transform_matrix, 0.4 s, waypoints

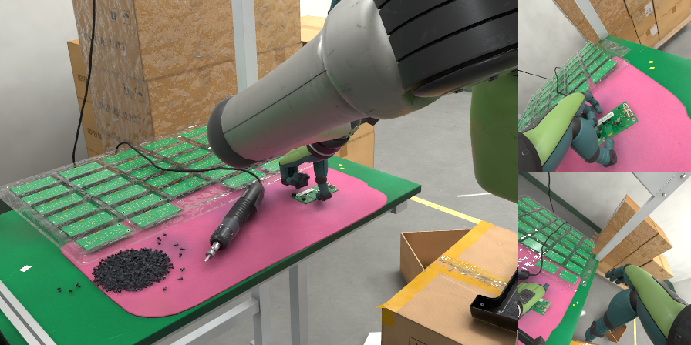R 615 -217 301, 0 0 -100, 100 0 0, 96, tips 15 -12 123, 21 106 124, 4 106 125, -13 107 122, -28 104 102. L 597 -87 5, 0 -1 -100, -100 -2 0, 33, tips 16 -14 109, 16 -80 110, 6 -44 74, -10 -40 66, -22 -39 59. Camera -212 583 531, 75 -51 -41, -58 -81 -5
right matrix: 0.000 1.000 0.000 0.615 1.000 0.000 0.000 -0.217 0.000 0.000 -1.000 0.301; gripper: 0.096; thumb: 0.015 -0.012 0.123; index: 0.021 0.106 0.124; middle: 0.004 0.106 0.125; ring: -0.013 0.107 0.122; little: -0.028 0.104 0.102
left matrix: 0.021 -1.000 0.003 0.597 -1.000 -0.021 -0.006 -0.087 0.006 -0.003 -1.000 0.005; gripper: 0.033; thumb: 0.016 -0.014 0.109; index: 0.016 -0.080 0.110; middle: 0.006 -0.044 0.074; ring: -0.010 -0.040 0.066; little: -0.022 -0.039 0.059

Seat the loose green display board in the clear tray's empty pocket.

left matrix: 0.022 -1.000 -0.001 0.597 -1.000 -0.022 -0.009 -0.088 0.009 0.002 -1.000 0.001; thumb: 0.015 -0.014 0.109; middle: 0.006 -0.044 0.075; little: -0.021 -0.039 0.060
